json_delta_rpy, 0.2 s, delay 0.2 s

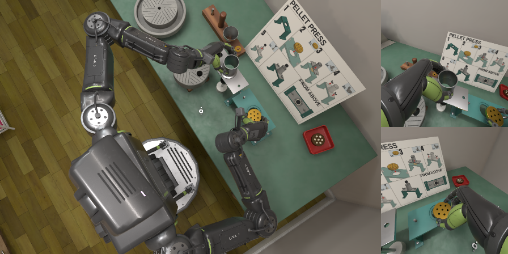R 517 -4 145, 41 46 -79, 75 -66 1, 32, tips 15 15 124, 14 78 126, 6 45 63, -10 43 56, -22 42 51. L 516 202 234, 42 -56 -71, -81 -59 -1, 48, tips 15 -16 124, 23 -79 125, 5 -79 125, -11 -43 56, -22 -42 51. Base. Camera 212 -32 1106, 7 12 -99, 86 -52 0

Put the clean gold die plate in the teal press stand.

{"right": {"position": {"x": 1.1, "y": 0.7, "z": -6.0}, "grip": 0.17}, "left": {"position": {"x": -0.4, "y": -0.6, "z": 0.3}, "grip": 0.34}}
